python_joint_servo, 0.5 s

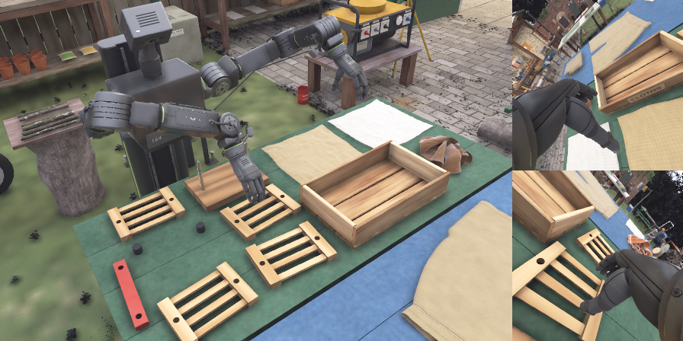R joints 121 7 -118 102 77 -63 99, 512 50 93, -1 0 -100, 100 0 -1, 62, tips 13 2 104, 17 77 106, 3 77 105, -10 77 102, -23 77 91. L joints 157 79 -131 100 -93 81 -151, 477 455 251, 0 -1 -100, -98 -21 0, 81, tips 13 10 103, 18 -89 104, 3 -90 105, -11 -90 102, -24 -88 86. Torso joints 580. Base. Camera 1284 -450 858, -66 44 -60, 59 80 -6
right.servo_j([2.111, 0.130, -2.055, 1.776, 1.348, -1.108, 1.723])
right.gripper.move(0.062)
right.move_thumb(0.013, 0.002, 0.104)
right.move_index(0.017, 0.077, 0.106)
right.move_middle(0.003, 0.077, 0.105)
right.move_ring(-0.010, 0.077, 0.102)
right.move_little(-0.023, 0.077, 0.091)
left.servo_j([2.748, 1.380, -2.286, 1.737, -1.620, 1.413, -2.634])
left.gripper.move(0.081)
left.move_thumb(0.013, 0.010, 0.103)
left.move_index(0.018, -0.089, 0.104)
left.move_middle(0.003, -0.090, 0.105)
left.move_ring(-0.011, -0.090, 0.102)
left.move_little(-0.024, -0.088, 0.086)
torso.move(0.580)
base.move(0.000, 0.000, 0.000)

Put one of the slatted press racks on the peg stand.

right.servo_j([2.065, 0.119, -2.056, 1.760, 1.302, -1.111, 1.743])
right.move_index(0.017, 0.076, 0.106)
right.move_little(-0.023, 0.078, 0.091)
left.servo_j([2.748, 1.380, -2.287, 1.737, -1.620, 1.412, -2.634])
